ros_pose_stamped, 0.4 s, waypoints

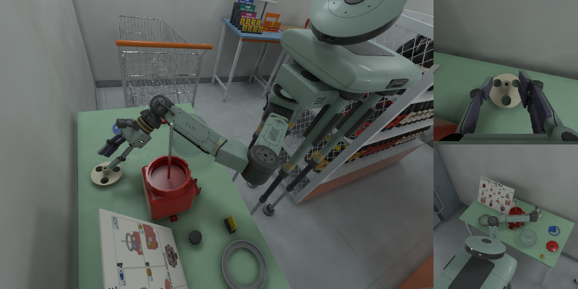R 899 -7 893, 76 19 -62, 24 -97 0, 50. Base. Camera 847 467 1462, -42 -56 -72, -89 41 21
pose: {position: {x: 0.8987, y: -0.0072, z: 0.8931}, orientation: {x: -0.892, y: -0.108, z: -0.435, w: 0.054}}
gripper: {position: 0.0504}
base: {forward: 0.0000, left: 0.0000, turn_left: 0.000}

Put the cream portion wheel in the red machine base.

pose: {position: {x: 0.9203, y: -0.0036, z: 0.8464}, orientation: {x: -0.892, y: -0.108, z: -0.435, w: 0.054}}
gripper: {position: 0.0384}
